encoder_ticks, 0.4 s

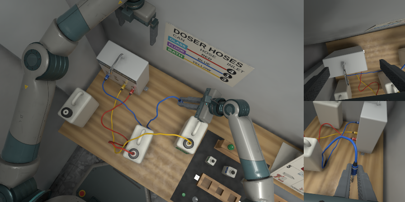R joints 93 30 -94 77 129 -65 119, 684 -34 1051, -12 66 -74, 99 16 -2, 15. L joints 111 19 -85 44 -84 113 -153, 753 240 1264, 0 0 -100, 0 -100 0, 128. Torso joints 722. Camera 422 -56 2000, 20 13 -97, 57 -82 0
3106,2393,982,2929,3519,1308,3402,15,3316,2266,1084,2545,1087,3332,304,128,722

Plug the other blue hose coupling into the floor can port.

3007,2382,1069,3065,3572,1488,3427,0,3314,2268,1084,2550,1087,3331,306,128,723
